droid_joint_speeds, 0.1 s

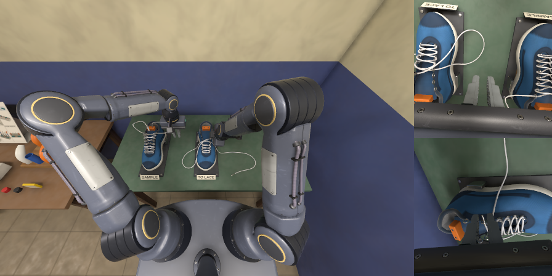R joints -37 44 -25 112 16 4 -87, 505 -42 167, 44 20 -87, -90 6 -44, 14. L joints 15 39 36 96 -46 66 41, 483 157 229, 0 0 -100, 0 100 0, 13. Torso joints 579. Base. Head 0 54. Camera 47 1 803, 59 0 -81, 0 -100 0

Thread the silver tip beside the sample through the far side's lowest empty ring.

[0.08, 0.10, 0.06, -0.08, 0.00, -0.04, 0.00, 0.88, -0.08, -0.03, 0.02, 0.17, -0.30, -0.11, -0.30, 0.88, -0.001, 0.000, 0.000, 0.00, 0.00, 0.00]
